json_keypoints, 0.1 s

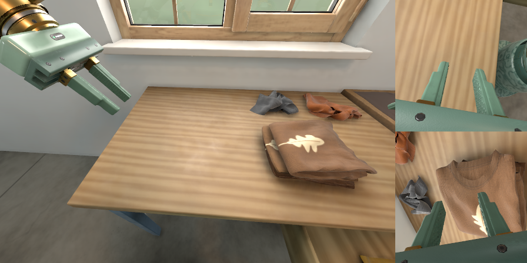R 506 -378 965, 43 0 -90, -90 -2 -43, 45. L 470 183 989, -1 -57 -82, -100 2 0, 34. Base. Head 6 46. Camera 268 8 1130, 69 7 -72, 10 -100 0
{"right": {"points": [454.0, -377.3, 1073.0, 535.2, -376.9, 978.9, 477.0, -378.2, 950.8]}, "left": {"points": [471.5, 251.8, 1087.7, 443.5, 183.7, 989.1, 497.3, 182.7, 989.3]}, "base": [0.0, 0.0, 0.000], "head": [0.100, 0.799]}

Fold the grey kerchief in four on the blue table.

{"right": {"points": [468.8, -368.9, 1072.9, 549.3, -365.6, 978.2, 491.1, -371.3, 950.6]}, "left": {"points": [471.3, 252.0, 1087.7, 443.4, 183.9, 989.2, 497.2, 182.9, 989.3]}, "base": [0.0, 0.0, 0.001], "head": [0.101, 0.797]}
